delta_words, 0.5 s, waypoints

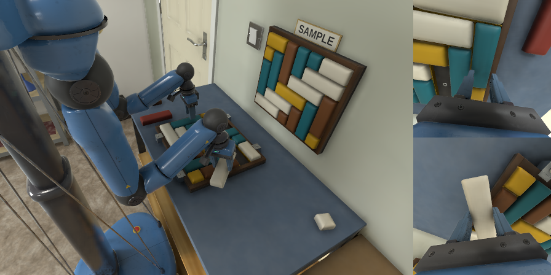R 84 639 575, 18 98 10, -92 13 38, 48. L -50 668 923, 9 99 5, -45 0 90, 36. Base. Camera 741, 3 66 75, 100 -4 0

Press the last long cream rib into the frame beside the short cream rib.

R right 46 down 9 away 99 tipnear 6 ccw 31 tipleft 3 close 10 L left 170 up 1 away 114 tipaway 4 cw 1 tipleft 1 open 35 B500500500
